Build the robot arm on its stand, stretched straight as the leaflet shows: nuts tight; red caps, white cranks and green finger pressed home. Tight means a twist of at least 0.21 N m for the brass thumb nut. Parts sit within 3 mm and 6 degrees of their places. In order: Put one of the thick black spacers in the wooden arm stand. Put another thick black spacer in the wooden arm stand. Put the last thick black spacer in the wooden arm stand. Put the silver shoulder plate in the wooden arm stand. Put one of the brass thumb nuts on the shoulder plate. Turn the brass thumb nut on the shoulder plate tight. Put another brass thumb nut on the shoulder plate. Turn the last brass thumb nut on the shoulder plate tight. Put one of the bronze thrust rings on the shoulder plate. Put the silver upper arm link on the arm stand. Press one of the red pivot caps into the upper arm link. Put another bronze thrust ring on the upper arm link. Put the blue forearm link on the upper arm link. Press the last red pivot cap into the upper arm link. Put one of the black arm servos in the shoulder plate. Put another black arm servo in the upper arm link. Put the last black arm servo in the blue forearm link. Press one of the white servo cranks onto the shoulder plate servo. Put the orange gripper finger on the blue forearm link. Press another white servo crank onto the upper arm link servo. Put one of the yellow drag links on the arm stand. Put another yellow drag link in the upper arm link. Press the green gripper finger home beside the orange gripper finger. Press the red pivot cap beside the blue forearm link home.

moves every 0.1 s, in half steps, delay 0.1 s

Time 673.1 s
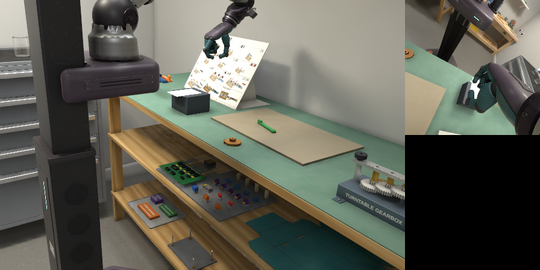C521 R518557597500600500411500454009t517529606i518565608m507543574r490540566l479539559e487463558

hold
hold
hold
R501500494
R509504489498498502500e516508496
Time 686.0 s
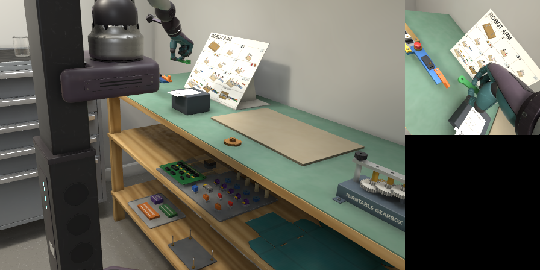C521 R480568642498600503560499580003t519534606i518557608m507545562r490543556l478542551e430457563

R440494555502550500500
R440502555500550500500
R442514553500550500500
R447542547500546500500
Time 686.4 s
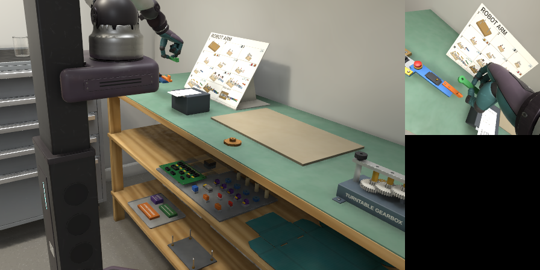C521 R471568652498600504579499561003t519534606i518557608m507545562r490543556l478542551e404478566

R454570540500540500500
R471586524500526500500
R485584512t499506497
R496558502
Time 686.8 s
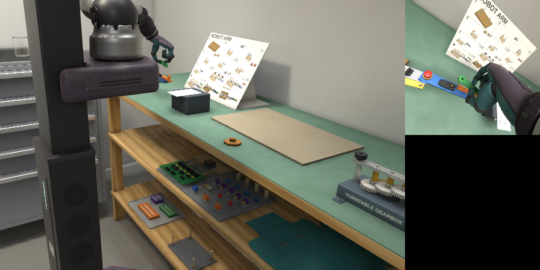C521 R463577659499600504591499541003t519534606i518557608m507545562r490543556l478542551e397498570

hold
R500510498
hold
hold
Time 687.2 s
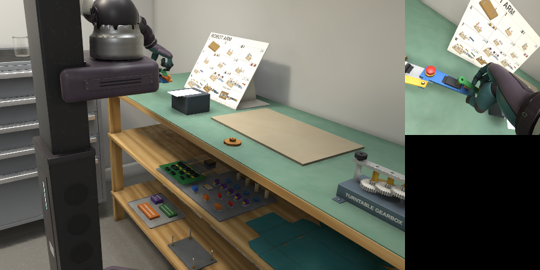C521 R462584660499600504592499539003t518534606i518557608m507545562r490543556l478542551e397503571

hold
hold
hold
R502498496
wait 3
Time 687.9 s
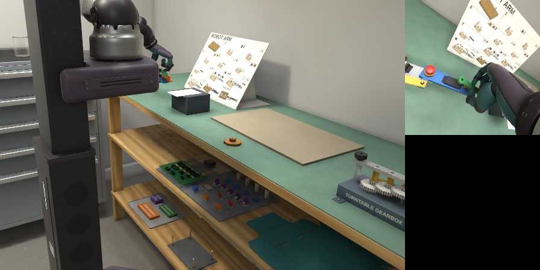C521 R462584660499600504592499539003t518534606i518557608m507545562r490543556l478542551e397503571

R500502498498498504500
R498506498495496509500e515494508
R498506498495494509500
R498506496
hold
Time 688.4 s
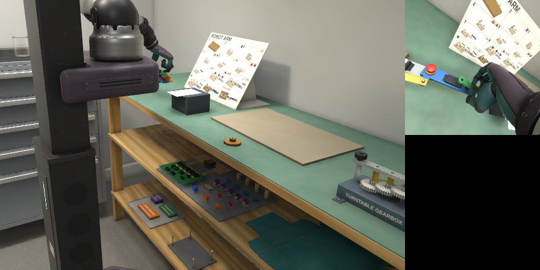C521 R462585660495600502591504541003t518534606i518557608m507545562r490543556l478542551e399502572

R500500496
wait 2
R500500498
R500504498500502502500
R500506498
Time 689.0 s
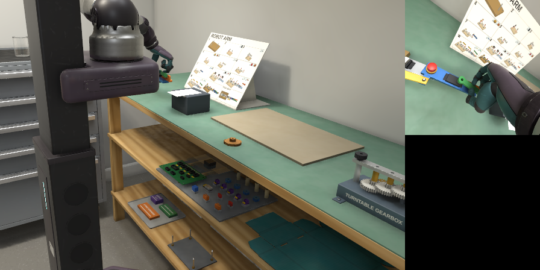C521 R462586660495600501591504542003t518534606i518557608m507545562r490543556l478542551e399502572

R500508498
R500506498500500500500
R500506498
R500504498
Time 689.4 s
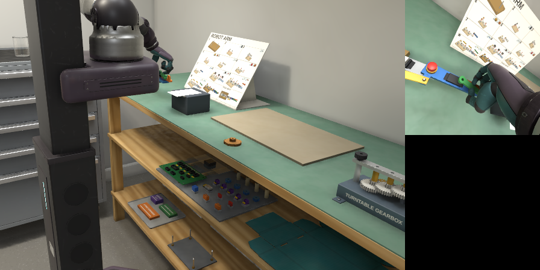C521 R462587660494600501591505541003t518534606i518557608m507545562r490543556l478542551e400502573

hold
hold
hold
R502500498
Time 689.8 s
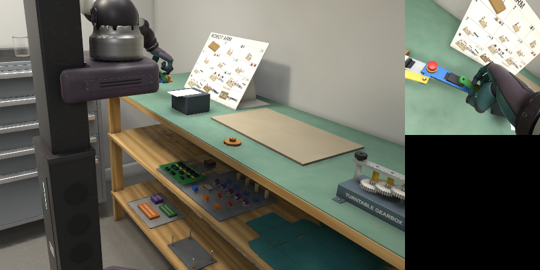C521 R462588660494600501591505541003t518534606i518557608m507545562r490543556l478542551e400503573

hold
hold
R500498498
R498498498
hold
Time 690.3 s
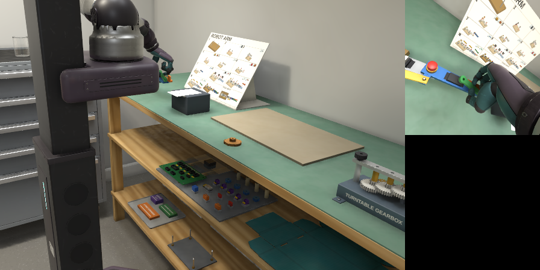C521 R462588660494600501591505541003t518534606i518557608m507545562r490543556l478542551e400503573

R498498496
hold
R501498494
hold
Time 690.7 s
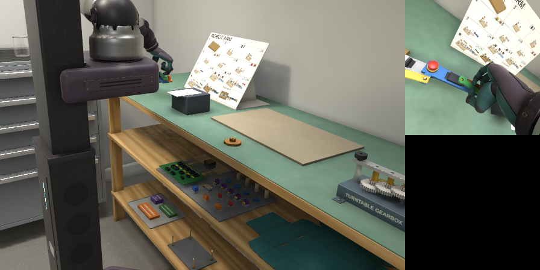C521 R462588660494600501591505541003t518534606i518557608m507545562r490543556l478542551e400503573

R502498498
R502498500
hold
R500498498
